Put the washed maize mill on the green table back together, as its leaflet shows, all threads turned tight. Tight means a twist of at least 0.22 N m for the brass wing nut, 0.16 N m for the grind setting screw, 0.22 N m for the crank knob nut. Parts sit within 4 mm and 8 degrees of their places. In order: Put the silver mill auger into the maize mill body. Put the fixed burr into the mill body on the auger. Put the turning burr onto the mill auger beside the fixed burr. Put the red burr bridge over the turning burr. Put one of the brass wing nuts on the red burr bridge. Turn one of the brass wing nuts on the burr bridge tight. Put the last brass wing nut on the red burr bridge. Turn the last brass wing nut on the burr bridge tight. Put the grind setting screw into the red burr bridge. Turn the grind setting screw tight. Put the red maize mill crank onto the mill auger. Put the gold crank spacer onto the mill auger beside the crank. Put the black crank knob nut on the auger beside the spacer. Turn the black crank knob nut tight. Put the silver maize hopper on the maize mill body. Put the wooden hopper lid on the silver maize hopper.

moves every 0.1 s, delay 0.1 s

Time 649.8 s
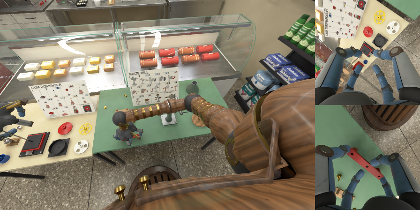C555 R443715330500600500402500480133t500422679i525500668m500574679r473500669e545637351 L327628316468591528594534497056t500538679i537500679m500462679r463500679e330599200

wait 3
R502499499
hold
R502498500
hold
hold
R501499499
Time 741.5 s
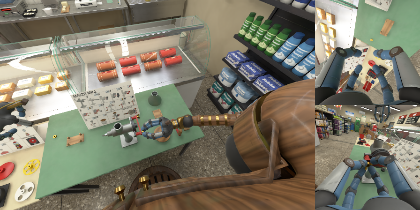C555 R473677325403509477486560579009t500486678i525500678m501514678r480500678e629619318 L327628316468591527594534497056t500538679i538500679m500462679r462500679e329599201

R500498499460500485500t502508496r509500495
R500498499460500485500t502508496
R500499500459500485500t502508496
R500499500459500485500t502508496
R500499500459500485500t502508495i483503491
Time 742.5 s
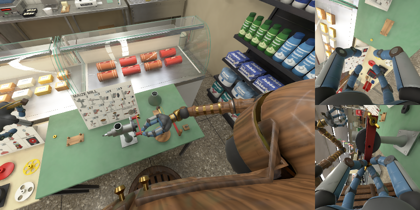C555 R473676325410510457537570439009t500486678i524500678m500514678r479500678e622613333 L327628316468591527594534497056t500538679i538500679m500462679r462500679e330599201

R500500500457500485500t502508496e493516495
R502500500471500490500t502508496i484502492e497513493
R505500501489500496500t502508496e501507492
Rt502508495e502503495
Rt502508496
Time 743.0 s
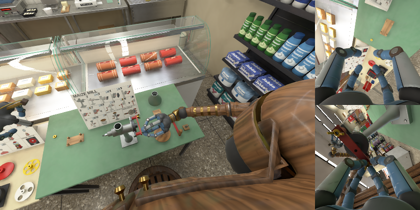C555 R474676325412502453546515413009t500485678i525500678m500514678r479500678e620620330 L327628316468591527594534497056t500538679i538500679m500462679r462500679e330599201

Rt502508495i483503491m502487493
Rt502508496i484503492
Rt502507496i486502493m502489494r509500496
R503500500500500501500t501503498i494501497m501495497r504500498
R502501499499500502500t500499500i501500500m500500499r499500500e498509494
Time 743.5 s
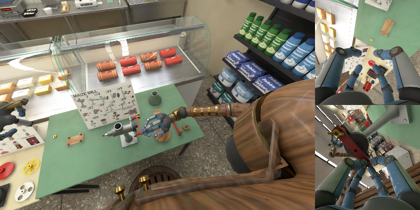C555 R474676326412502453546515413009t500485678i525500678m500514678r479500678e620620329 L327628316468591527594534497056t500538679i538500679m500462679r462500679e330599201

Rt500499500m500501500e498509494
R501500500t500499500i502500500m500502500r499500500
Rt500498500i502500500m500502500r499500499
Rt500495500i504500500m500505500r496500499
R506500501t500488500i509500500m500513500r490500499e502503494
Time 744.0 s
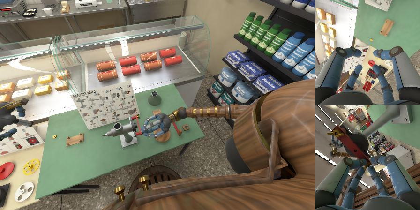C555 R473676326412500453546515413014t500483679i527499678m499516678r476499679e620623328 L327628316468591527594534497056t500538679i538500679m500462679r462500679e330599201

R513499503501500500500i507501500m501512501r490501500e506507485
R513499503509503504500i503501500r495501501e511515469
R509500500519507509500i499500500r501500501e512519458
R508500499524509511500i497500500m500502500r503500500
R507501500527509512500t500503500i498500500m500498500r502500500
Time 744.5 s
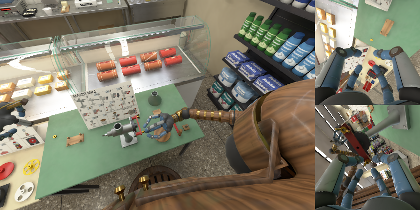C555 R478676327409501458540530414038t500471679i534500678m500528679r467500679e624628314 L327628316468591527594534497056t500538679i538500679m500462679r462500679e330599200

R503501500536505515500t500508500i494500500m500492500r506500500
R500500499545501517500t500510500i489500500m500490500r511500500
R500500499549500517500t500505500i489500500m500495500r511500500
R500500500549500517500t500503500i495500500m500496500r506500500
R501499500549500518500i495500500r504500500
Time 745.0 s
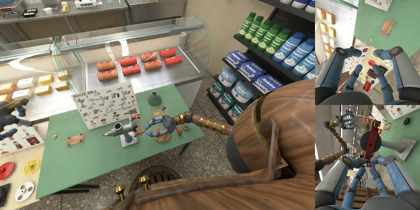C555 R479677327406500466515590458022t500480679i523500679m500521679r477500679e623641292 L327628317468591527594534497056t500538679i538500679m500462679r462500679e330599201

R501500499549500518500t500503499i496500498m500495498r504500498
R501500499547499517500t500501500i498500500m500499500r501500500
R500499499545499515500i499500500e489511489
R500499499543500515500i500500501e497504498
R501500500543500515500e499501502
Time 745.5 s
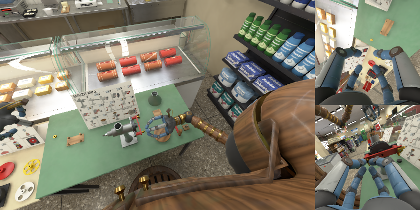C555 R479677328406500466484587547017t500481679i519500679m500519679r481500679e615651279 L327628317468591527594534497056t500538679i538500679m500462679r462500679e330599201

R502500500543499515500e499500502
R502499499543499516500e499500502
R501499499543500516500e500500502
R501500499543500515500e500500502
R501500499543500515500e499500502
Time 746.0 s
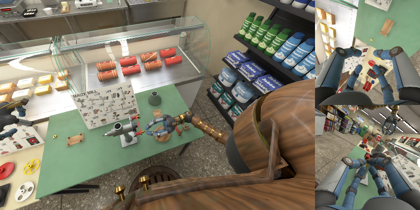C555 R479677328406500466467516593018t500481679i519500679m500519679r481500679e615651278 L327628317468591527594534497056t500538679i538500679m500462679r462500679e330599201

R501499500543500516500e499500502
R501499500543500516500e499500502
R501500499543500515500e500500501
R501500499544500515500e500500501
R501499499544500515500e500500501
